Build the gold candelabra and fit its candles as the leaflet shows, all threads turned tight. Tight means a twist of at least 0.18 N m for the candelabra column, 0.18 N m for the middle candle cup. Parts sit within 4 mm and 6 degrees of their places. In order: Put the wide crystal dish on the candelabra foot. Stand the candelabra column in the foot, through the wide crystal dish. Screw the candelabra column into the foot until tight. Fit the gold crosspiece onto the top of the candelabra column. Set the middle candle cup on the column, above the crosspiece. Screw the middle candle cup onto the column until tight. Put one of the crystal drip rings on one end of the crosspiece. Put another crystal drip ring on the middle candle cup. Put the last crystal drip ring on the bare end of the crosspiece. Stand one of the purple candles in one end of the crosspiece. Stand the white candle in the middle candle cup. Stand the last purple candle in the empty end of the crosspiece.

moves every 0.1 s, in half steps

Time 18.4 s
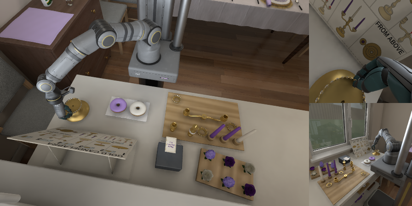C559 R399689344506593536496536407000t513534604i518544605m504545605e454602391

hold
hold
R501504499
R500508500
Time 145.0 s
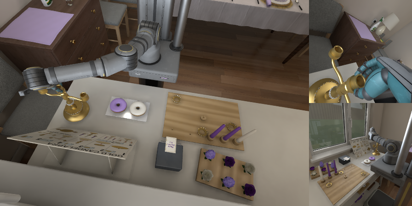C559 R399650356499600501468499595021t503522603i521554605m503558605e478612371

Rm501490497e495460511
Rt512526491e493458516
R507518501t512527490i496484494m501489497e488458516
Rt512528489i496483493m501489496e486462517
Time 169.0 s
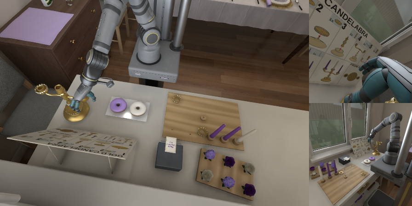C559 R438651335492600498431493428065t513500605i518578605m503578605e480564419

R638542473500512497500
R639540477500510497500
R641540481501508496500
R640538485
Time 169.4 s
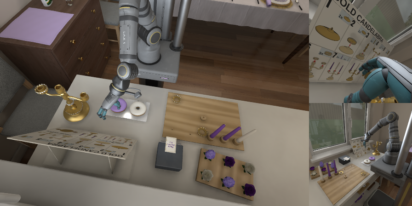C559 R464658330493600499426494433065t513500605i518578605m503578605e485564413

R640536488
R641532492500498497500e503516456
R641530495501496496500
R640530497501494496500
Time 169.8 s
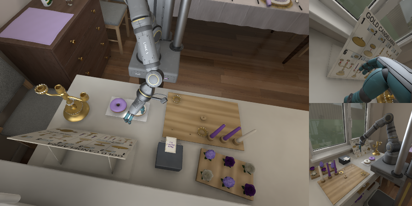C559 R491664329495600499427495432065t513500605i518578605m503578605e486567405

R640528497501492496500
R641528498500490497500
R641528498500486497500e529538434
R643528499501484499500e536544432
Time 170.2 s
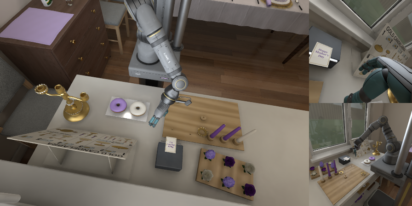C559 R518670329496600499432497427065t513500605i518578605m503578605e491572393

R641528498503482497500e545548438
R641528498501482496500e556550443
R641530498500480497500e562554448
R641532498500478497500
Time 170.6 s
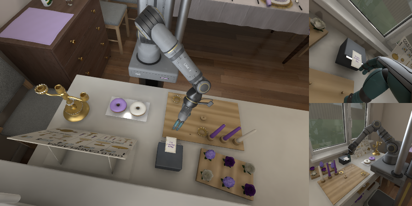C559 R546676328497600500442498419065t513500605i518578605m503578605e501582381

R637536497500476497500
R630540496500476497500
R617544495500478497500
R599546494500482497500e560564482
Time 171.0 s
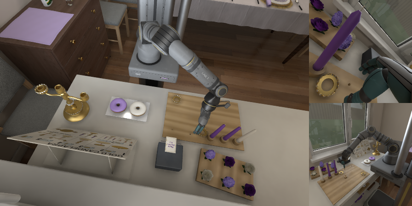C559 R570684327498600500454499411065t513500605i518578605m503578605e516594375

R571546495500484497500
R542546496500488497500
R518536495
R504520498
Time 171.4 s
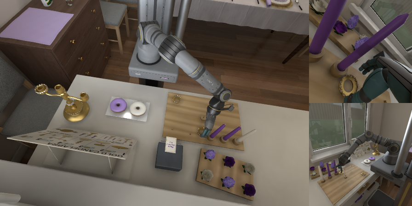C559 R578692327499600500460500408065t513500605i518578605m503578605e523603373

R499506499
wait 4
R497498500
R496498502
hold
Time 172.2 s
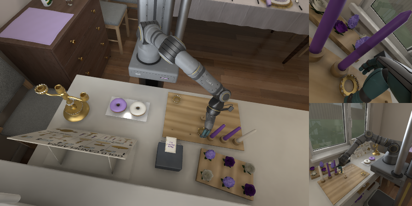C559 R578692327499600500460500408065t513500605i518578605m503578605e523603373

R497498500
hold
hold
R497516500t500502500i500498500m501499500
R497534500501498499500t500507501i500495501m501498500
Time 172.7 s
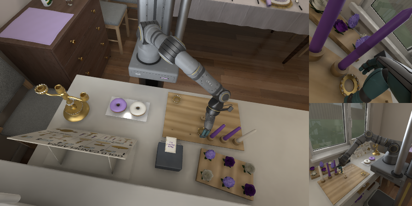C559 R578694327499600500460500408064t513501605i518577605m503578605e523604373

R497540500t500502500i500498500m500499500
R499534499i500501500m500499500
R497520500i500502500
hold
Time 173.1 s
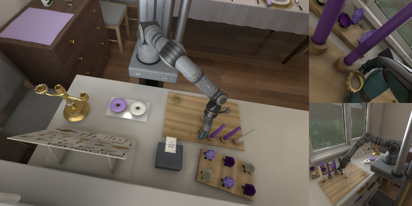C559 R578700327500600500461500408062t513503605i518577605m504577605e524607373

hold
hold
Rt500505500i500496500m500495500
hold
Rm500495500
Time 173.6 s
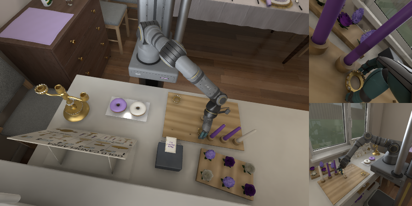C559 R578700327500600500461500408055t513506605i518574606m504573605e524607373

Rt500504500i500496500m500495500
Rt500504500i500496500m500495500
Rt499500500i500496500m500495500
Rt500502500i500500499m500499500
Rt500507500i500498500
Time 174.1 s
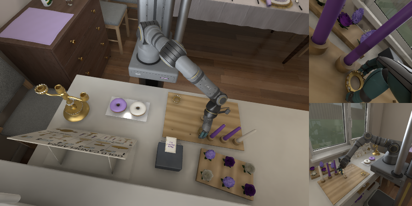C559 R578700327500600500461500408051t513506605i518571605m504570605e524607373

Rt501512500i500496500m500498500
Rt501512499i500494500
R499490499t500511499i500493500m500495499
R496474499500502500500t500511499
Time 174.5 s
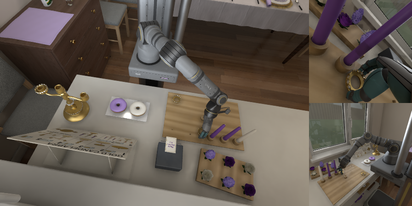C559 R578699327500600500461500408049t513509605i518571605m504571605e524607373

R487454499500504500500
R470440500500506500500e468460503
R445436498500510500500
R415440497500512500500
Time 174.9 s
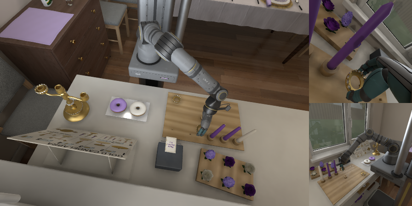C559 R571688327500600500456500410049t513509605i518571606m503570605e519600373

R395446498500514500500
R384456498500514500500
R380464497500514500500e426444527
R377470497501514501500e427450531
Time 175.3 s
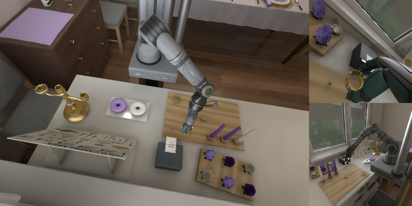C559 R549680326500600500448500414049t513509605i518571606m503570605e505587378

R374472497501512501500e432454535
R375474499501512501500
R375476499500512500500
R375476499500512500500
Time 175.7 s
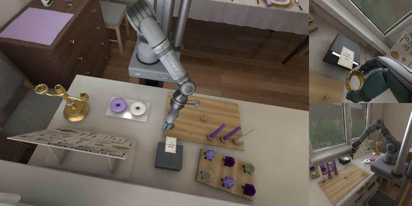C559 R526676326500600500442500419049t513509605i518571606m503570605e493578385

R375476499500510500500
R376476501501508501500e461468554
R376476501501508501500e465472555
R376474501501508501500e472474553
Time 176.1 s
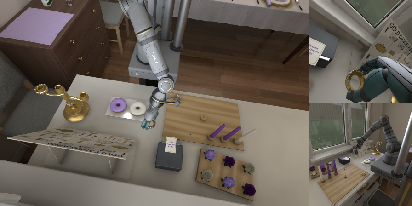C559 R502671326500600500437500422049t513509605i518571606m503570605e486572396

R377472503e481474553
R378470504500504500500e485476551
R377468506499504501500e487480549
R379466507
